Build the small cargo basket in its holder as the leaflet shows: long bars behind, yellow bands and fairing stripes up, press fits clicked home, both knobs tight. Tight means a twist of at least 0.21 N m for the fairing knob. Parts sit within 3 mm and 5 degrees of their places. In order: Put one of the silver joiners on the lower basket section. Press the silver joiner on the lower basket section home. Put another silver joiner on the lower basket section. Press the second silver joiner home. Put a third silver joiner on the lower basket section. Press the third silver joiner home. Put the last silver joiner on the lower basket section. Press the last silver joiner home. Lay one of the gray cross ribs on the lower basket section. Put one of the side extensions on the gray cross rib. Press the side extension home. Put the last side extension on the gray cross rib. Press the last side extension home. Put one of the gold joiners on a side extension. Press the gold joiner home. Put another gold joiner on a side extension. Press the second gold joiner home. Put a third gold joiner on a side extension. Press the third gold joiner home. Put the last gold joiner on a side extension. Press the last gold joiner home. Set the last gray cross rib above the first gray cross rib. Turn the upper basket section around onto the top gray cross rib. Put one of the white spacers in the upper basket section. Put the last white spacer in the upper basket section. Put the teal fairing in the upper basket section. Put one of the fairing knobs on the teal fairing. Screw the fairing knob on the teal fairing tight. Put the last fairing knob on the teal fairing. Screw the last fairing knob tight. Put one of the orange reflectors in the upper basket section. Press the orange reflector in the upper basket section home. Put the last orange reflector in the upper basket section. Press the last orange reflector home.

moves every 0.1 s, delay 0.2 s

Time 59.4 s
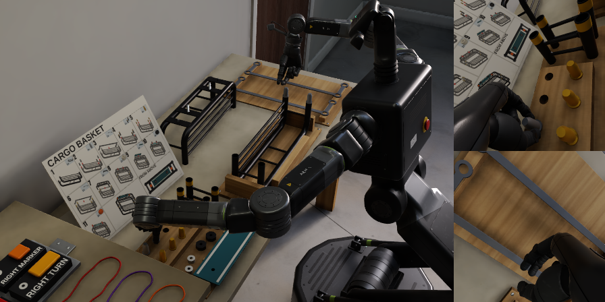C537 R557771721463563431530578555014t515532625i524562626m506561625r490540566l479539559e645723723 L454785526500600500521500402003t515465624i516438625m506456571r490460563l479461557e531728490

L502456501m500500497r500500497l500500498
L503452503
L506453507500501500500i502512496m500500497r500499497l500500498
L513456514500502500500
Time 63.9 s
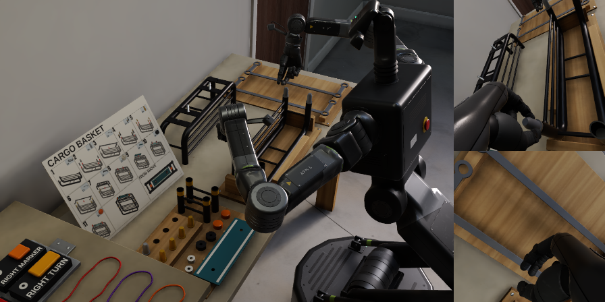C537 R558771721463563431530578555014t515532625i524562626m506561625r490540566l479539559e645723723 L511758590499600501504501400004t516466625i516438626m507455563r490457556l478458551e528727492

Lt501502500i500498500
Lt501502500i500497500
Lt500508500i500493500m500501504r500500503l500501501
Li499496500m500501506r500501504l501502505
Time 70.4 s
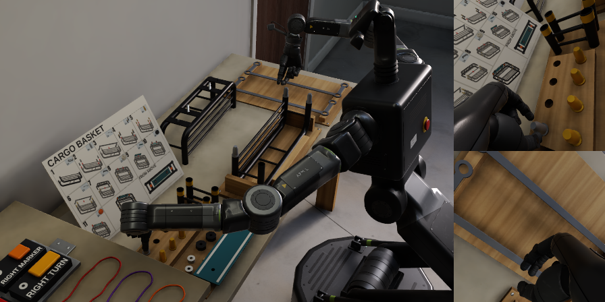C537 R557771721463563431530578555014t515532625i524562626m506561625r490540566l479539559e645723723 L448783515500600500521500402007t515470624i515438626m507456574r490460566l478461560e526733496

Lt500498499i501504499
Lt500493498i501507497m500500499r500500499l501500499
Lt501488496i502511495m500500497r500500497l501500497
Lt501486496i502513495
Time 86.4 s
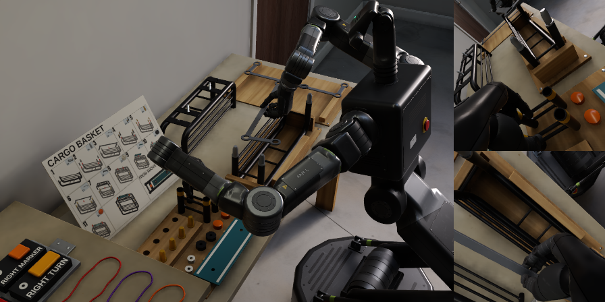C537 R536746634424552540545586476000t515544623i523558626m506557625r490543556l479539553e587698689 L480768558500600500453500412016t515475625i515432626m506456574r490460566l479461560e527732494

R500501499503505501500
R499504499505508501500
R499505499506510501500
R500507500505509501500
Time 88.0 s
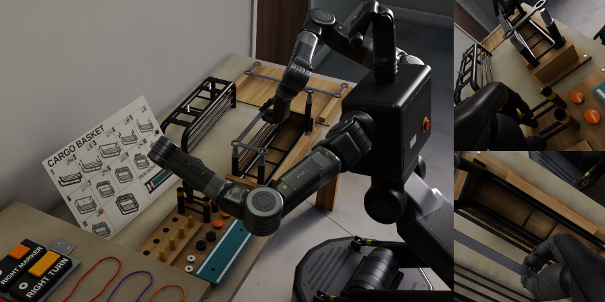C537 R535750635430546555541589478000t515544623i523558626m506557625r490543556l479539553e582697682 L480768558500600500453500412016t515475625i515432626m506456574r490460566l479461560e527732494

R501508499501499499500
R501512499
R501512500
R502512501e498505499
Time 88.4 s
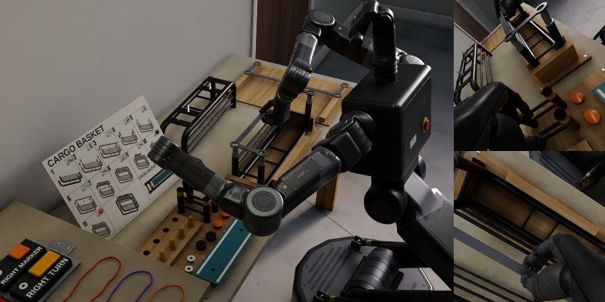C537 R535753634430546555542588479000t515544623i523558626m506557625r490543556l479539553e581699681 L480768558500600500453500412016t515475625i515432626m506456574r490460566l479461560e527732494

R502511500e498503498
R502511500
R502510500
hold
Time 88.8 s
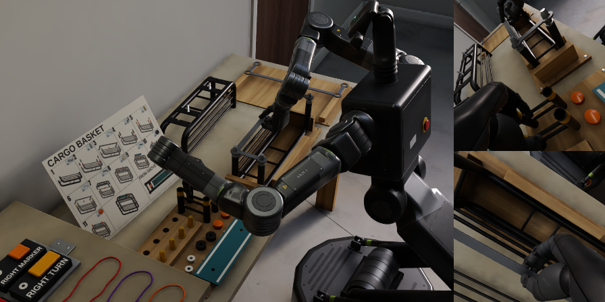C537 R535758634430546555542589479000t515544623i523558626m506557625r490543556l479539553e580700681 L480768558500600500453500412016t515475625i515432626m506456574r490460566l479461560e527732494

R501501500
hold
hold
R502499500t501507497i499494498m500495497l500499500 L501504500t500494500i500506500
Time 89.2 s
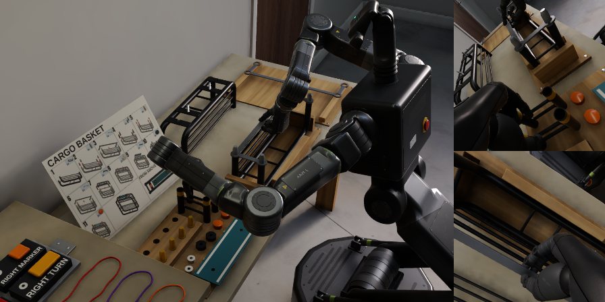C537 R535760634430546555542589479000t515544623i523558626m506557625r490543556l479539553e580702681 L480768558500600500453500412016t515475625i515432626m506456574r490460566l479461560e527732494

Rt500499500i500499500m500499500l500500501 L501511501
Ri500501500m500501500l500501500 L501520501t500494500i500507500
Rt500499500i500501500m500502500l500501500 L502523501t500494500i501507500
Rt500498500i500502500m500502500 L502521500t500495500i501507500e501501499
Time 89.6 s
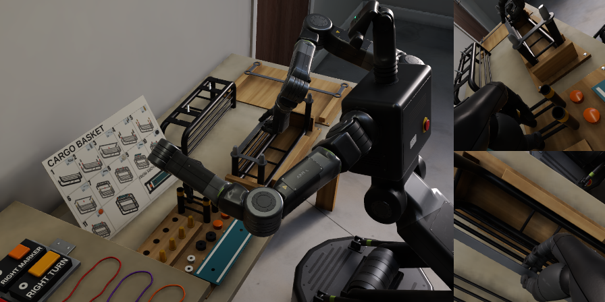C537 R535760634430546555542588479001t515542623i523559626m506558626r490543556l478539554e580702681 L480773558500600500453500412007t515469625i515437626m506456574r490460566l479461560e527733494

Rt500497500i500502500m500503500 L501516500t500494500i501507500
Rt500490500i500506499m500506499r500499504l501500502 L501508500t500494500i501507500
Rt500490501i500504499m500504499 L501503500t500494500i500503500
Ri501502500r500498507 Lt500496498i501507497m500500499
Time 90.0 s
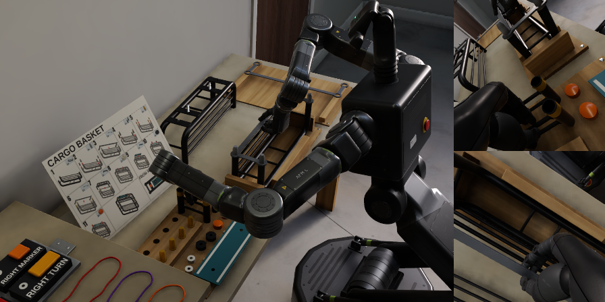C537 R535760634430546555542588479006t515540623i523561626m506561626r490543556l478540553e580702681 L480780558500600500453500412000t515464625i516444626m506456575r490460566l479461560e527733494

Rl500500502 L501500500t501491496i502511496m500500497r500500498l500500498
R501499500500500501500r500500503 Lt501488495i502515494r500500497
Rt500499500r500500502l500500502 Li502513495m500500497l501500497
Rr500500502l500500502 Lm500500497r500500497
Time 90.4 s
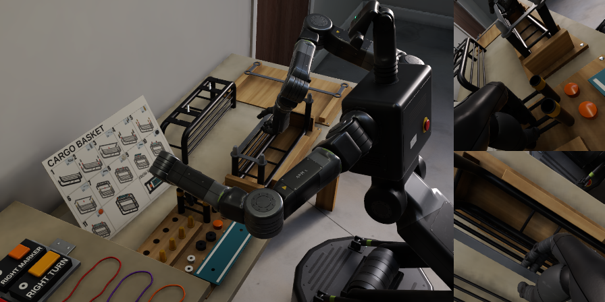C537 R535760634430546555541589479018t515531624i524565626m506564625r490541563l478540557e580702681 L480780558500600500453500412000t515463624i516445626m506456572r490460564l479461558e527733494

Lm500500497r500500497l501499497
Rr500500502
Rl501500501 Lm500500497r500500497l500500498
Lm500500497l500500498
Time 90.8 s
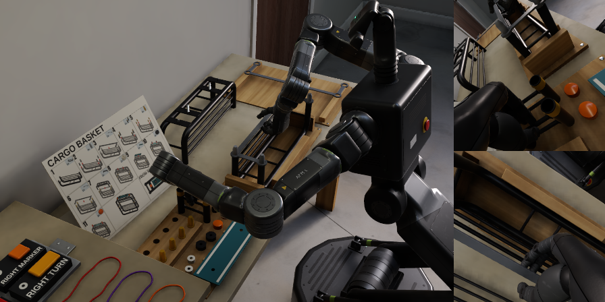C537 R535760634430545555541589479019t515530624i524564626m506564625r490541565l478539559e580702681 L480780558500600500453500412000t515463624i516445626m506456569r490460561l479460555e527733494

hold
Lm500500497r500499498l500499498
R505499499 L501493500
R512499495e498504498 L501483500
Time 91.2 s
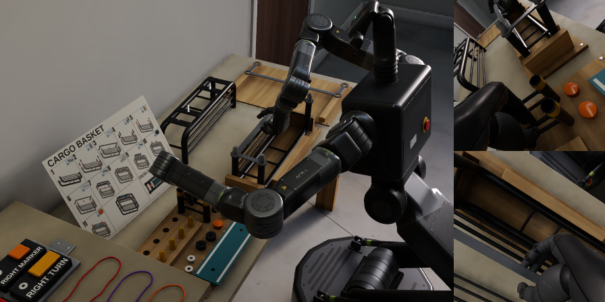C537 R535760634430545555541589479019t515530624i524564626m506564625r490541566l479539559e580702681 L480780558500600500453500412000t515463624i516445626m506456566r490460558l479460553e527733494

R516494493e497505496 L501470500m500499498r500499499l500499499
R516486493 L502458501
R511473496 L503452502
R506458500500498500500 L504449504t502488496r499499499
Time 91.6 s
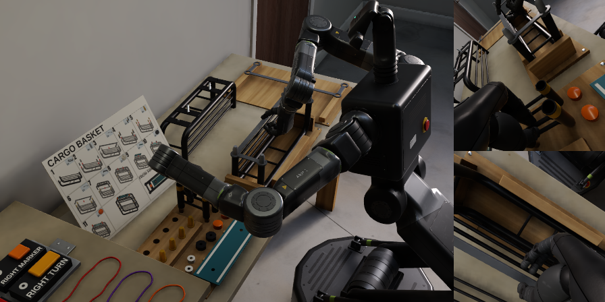C537 R539758632430546555541589479019t515530624i524564626m506564625r490541566l479539559e580702681 L480771558500600500453500412000t515463625i516445626m506455563r490458557l478458552e527731494

R506454513500494499500e518471513 L508451509
R509461530500490498500e530475532 L512452516
R514476546500486498500 L519455525
R516492554499483498500 L526461533
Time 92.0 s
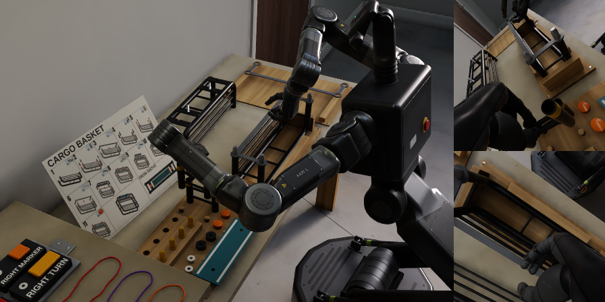C537 R542743636427546550544588482019t515530624i524564626m506564625r490541566l479539559e587692686 L482752561500600500453500412000t515463625i516445626m506455563r490458556l478458551e524729497

R516500557500481497500 L530465539e487497517
R517504556500480497500 L533471542e486497520
R517504556500480497500 L535475543500500500500
R516504556500480497500 L535479544
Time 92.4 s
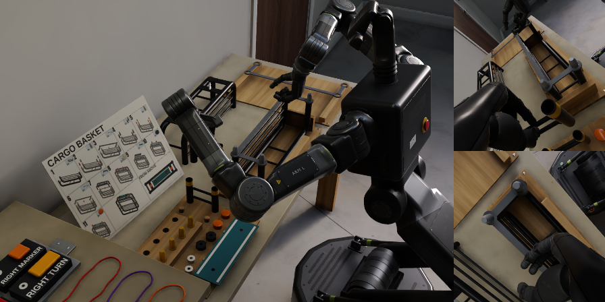C537 R548742657418550530550586493019t515530624i524564626m506564625r490541566l479539559e608697708 L493738575500600500453500412000t515463625i516445626m506455563r490458556l478458551e519729504

R515505556500480497500 L535482546
R515505557500480497500 L536485547
R516504557500480497500 L537489547
R516504557500480497500e559515507 L537492547
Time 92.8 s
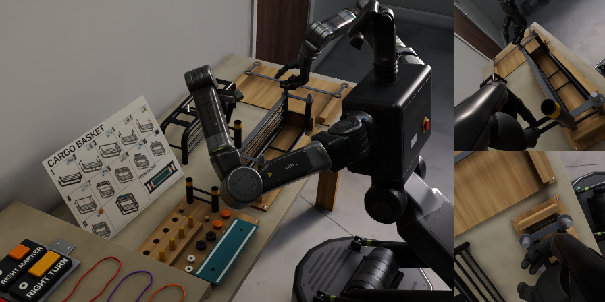C537 R553744676415553509553585505019t515530624i524564626m506564625r490541566l479539559e629705719 L505732591500600500453500412000t515463625i516445626m506455563r490458556l478458551e514729513

R516504556500480497500e550512502 L537495548
R515504556500480497500e543510500 L537497548
R514504556500480497500 L537499547e491496543
R513505555501479497500 L537499547e493494544
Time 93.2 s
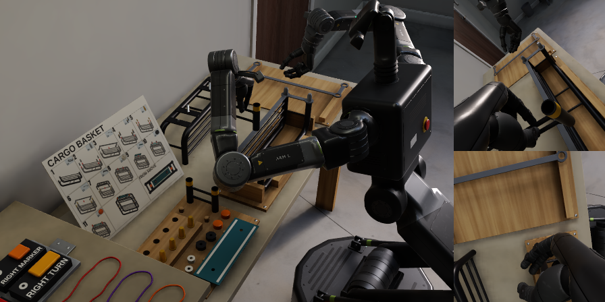C537 R559746697418556486553582519019t515530624i524564626m506564625r490541566l479539559e653711723 L519729610500600499453499412000t515463625i516445626m506455563r490458556l478458551e508729528

R513506554501479498500 L537498546
R514510552500480497500 L537500546
R513513551500480497500 L536499547
R511517548500480497500 L536499547
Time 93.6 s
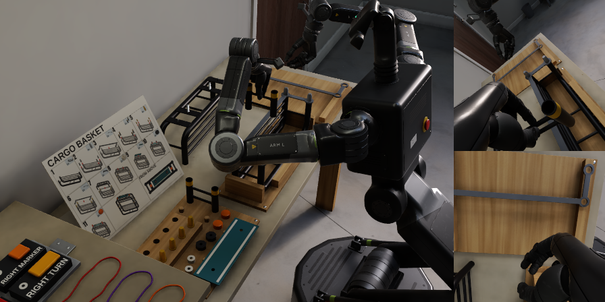C537 R565749719427559464549581533019t515530624i524564626m506564625r490541566l479539559e663714722 L534730629500600499453499412000t515463625i516445626m506455563r490458556l478458551e505727546

R510521546501480497500 L536499546
R510525544501480497500 L536499546
R509529541501480498500 L536499545
R508532538500481498500 L536499546
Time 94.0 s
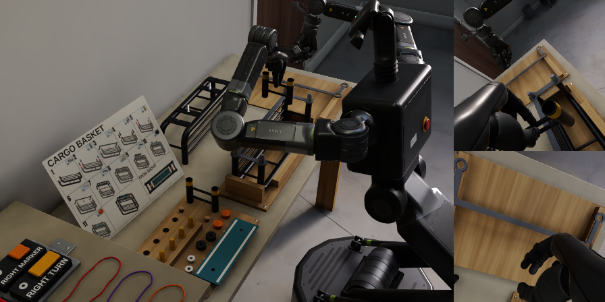C537 R571758740445561443540579546019t515530624i524564626m506564625r490541566l479539559e659717723 L550730650500600499453499412000t515463625i516445626m506455563r490458556l478458551e508723572

R506529532501483498500 L535499545
R505523524501487498500 L533500542e521489541
R503514514501492498500 L526505532
R501505505501496499500 L515512518
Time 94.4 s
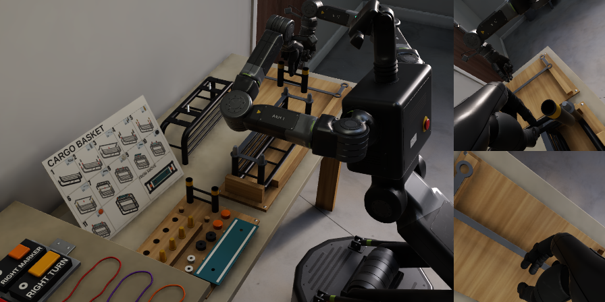C537 R574769752459562433531579553019t515530624i524564626m506564625r490541566l479539559e651720723 L563730666500600499453499412000t515463625i516445626m506455563r490458556l478458551e514720586

L506514506
L501508500
hold
R501498499
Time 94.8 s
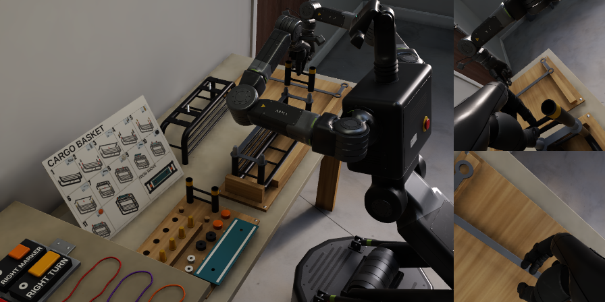C537 R575771755464562431529578555019t515530624i524564626m506564625r490541566l479539559e647721723 L569735674500600499453499412000t515463625i516445626m506455563r490458556l478458551e518720594

hold
hold
hold
R499498498 L499498497
L499499497
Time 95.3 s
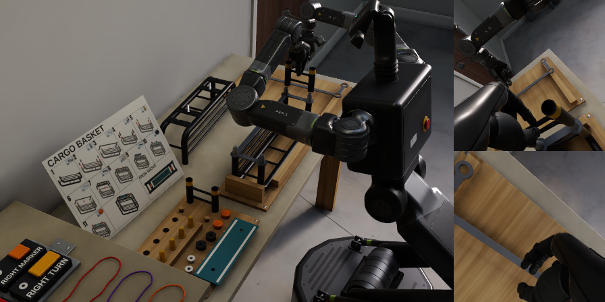C537 R575771755464563431529578555019t515530624i524564626m506564625r490541566l479539559e647721723 L569735674500600500453500412000t515463625i516445626m506455563r490458556l478458551e518721594

R499498498 L499499497
R500498498
hold
hold
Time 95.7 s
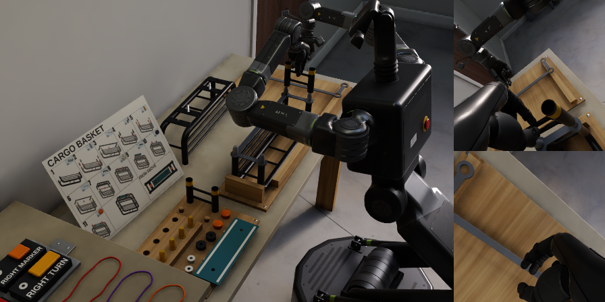C537 R574771755464563431529578555019t515530624i524564626m506564625r490541566l479539559e646721723 L568735673500600500453500412000t515463625i516445626m506455563r490458556l478458551e518721594

Ll501501501
hold
hold
Ll501501501
Lr500499499
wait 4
L501501500500498501500
L501504500499496502500
L501507500
L501510500499498501500
